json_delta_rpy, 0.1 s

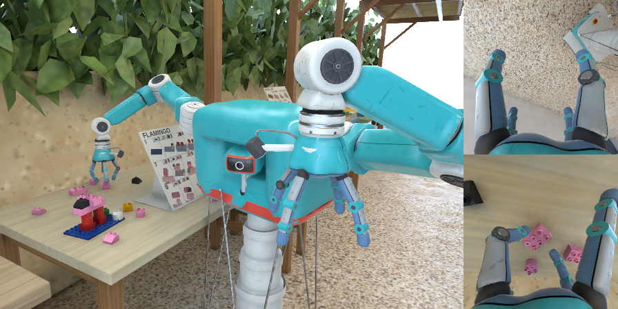R 230 -645 43, 2 6 -100, 93 -36 0, 47, tips 0 -30 123, 96 0 109, 0 30 123, -96 0 109. L 403 431 274, 0 0 -100, 0 -100 0, 126, tips 0 73 123, 73 0 123, 0 -73 123, -73 0 123. Base. Camera 811 675 482, -68 -69 -24, -71 70 1

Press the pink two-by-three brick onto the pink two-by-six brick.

{"right": {"position": {"x": -0.6, "y": -0.5, "z": -7.3}, "grip": 0.33, "middle": {"middle_x": 0.0, "middle_y": 1.6, "middle_z": 1.0}}}
